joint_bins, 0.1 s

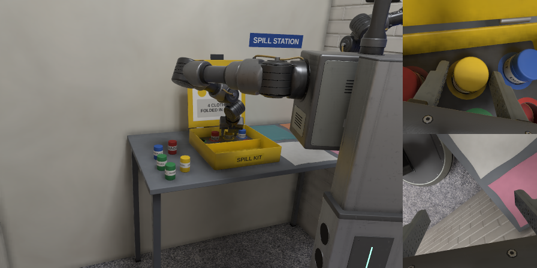R joints 132 17 -109 122 -63 31 111, 409 -109 1102, 0 0 -100, 100 -8 0, 110. L joints 86 53 -114 112 -37 -44 134, 584 341 852, 64 2 -76, 3 -100 0, 54. Torso joints 724. Base. Camera -846 469 1340, 94 1 -33, 2 -100 4

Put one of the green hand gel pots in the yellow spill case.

128 128 128 128 128 128 128 255 135 127 123 131 125 128 134 125 128 128 128 128
